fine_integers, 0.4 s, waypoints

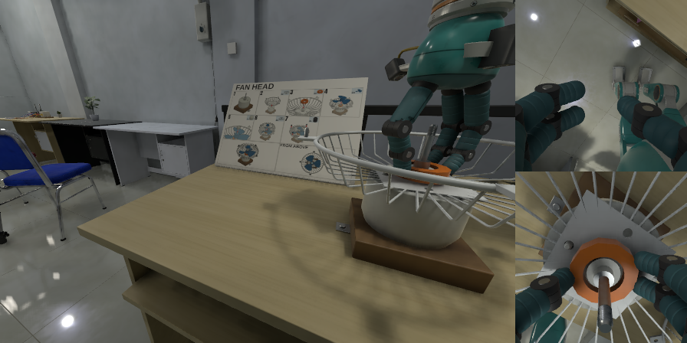R 388 -248 127, -1 0 -100, 12 -99 0, 46, tips 0 -30 145, 12 33 147, -12 33 147. L 351 254 295, 0 0 -100, 1 -100 0, 25, tips 0 22 145, 12 -21 146, -12 -21 146. Base. Camera 188 -11 196, 93 -11 -34, -12 -99 0
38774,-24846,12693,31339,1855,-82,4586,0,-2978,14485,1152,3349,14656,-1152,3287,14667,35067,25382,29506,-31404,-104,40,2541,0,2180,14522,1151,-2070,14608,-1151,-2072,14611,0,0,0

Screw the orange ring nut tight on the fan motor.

39070,-24849,12663,28882,-12364,-109,3098,0,-821,13799,1152,1635,14284,-1151,1444,14262,35069,25404,29440,-31403,-103,53,2553,0,2111,14579,1151,-2079,14603,-1152,-2081,14605,4,3,0
